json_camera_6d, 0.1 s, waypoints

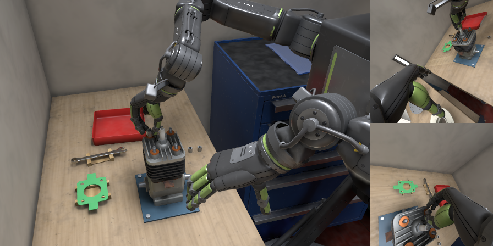R -92 17 849, 4 84 55, -86 -24 44, 17, tips 15 31 124, 23 63 125, 6 63 125, -10 40 66, -22 39 59. L 76 132 560, 1 82 57, 96 16 -23, 96, tips 15 12 123, 21 -106 124, 4 -106 125, -13 -107 122, -28 -104 102. Base. Camera 706, 0 -82 -57
{"right": {"position": [-0.092, 0.017, 0.849], "rotation": [-0.501, 0.492, -0.712, -0.864, -0.245, 0.439], "gripper": 0.017, "thumb": [0.015, 0.031, 0.124], "index": [0.023, 0.063, 0.125], "middle": [0.006, 0.063, 0.125], "ring": [-0.010, 0.040, 0.066], "little": [-0.022, 0.039, 0.059]}, "left": {"position": [0.076, 0.132, 0.560], "rotation": [0.282, -0.553, 0.784, 0.959, 0.157, -0.234], "gripper": 0.096, "thumb": [0.015, 0.012, 0.123], "index": [0.021, -0.106, 0.124], "middle": [0.004, -0.106, 0.125], "ring": [-0.013, -0.107, 0.122], "little": [-0.028, -0.104, 0.102]}, "base": [0.000, 0.000, 0.000]}

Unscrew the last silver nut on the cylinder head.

{"right": {"position": [-0.092, 0.019, 0.851], "rotation": [-0.937, 0.209, -0.280, -0.349, -0.526, 0.776], "gripper": 0.018, "thumb": [0.015, 0.030, 0.124], "index": [0.024, 0.064, 0.125], "middle": [0.006, 0.064, 0.125], "ring": [-0.010, 0.040, 0.065], "little": [-0.021, 0.039, 0.059]}, "left": {"position": [0.076, 0.131, 0.561], "rotation": [0.282, -0.553, 0.784, 0.959, 0.157, -0.234], "gripper": 0.096, "thumb": [0.015, 0.012, 0.123], "index": [0.021, -0.106, 0.124], "middle": [0.004, -0.106, 0.125], "ring": [-0.013, -0.107, 0.122], "little": [-0.028, -0.104, 0.102]}, "base": [0.000, 0.000, 0.001]}
